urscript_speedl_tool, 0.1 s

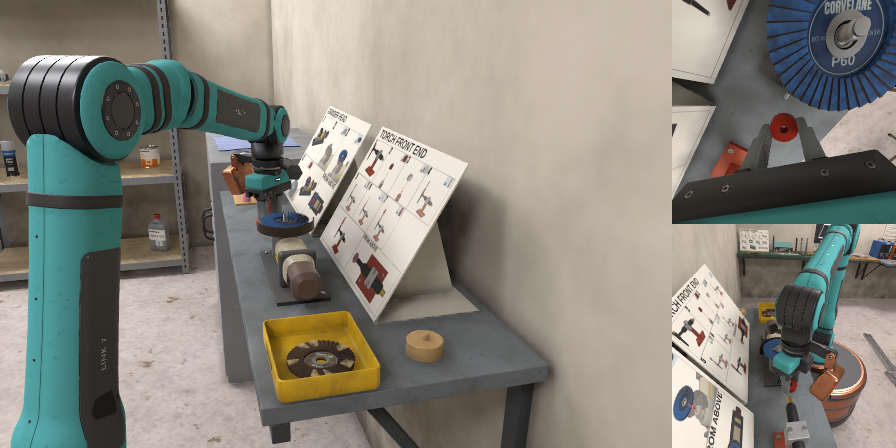R -149 389 1173, 0 100 0, -49 0 -87, 35. Camera 445, 0 31 95, 100 0 0

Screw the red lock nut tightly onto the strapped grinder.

speedl(in_tool([-0.046, 0.064, -0.186, 0.00, 0.01, -1.65]), a=5)
rq_move(196)
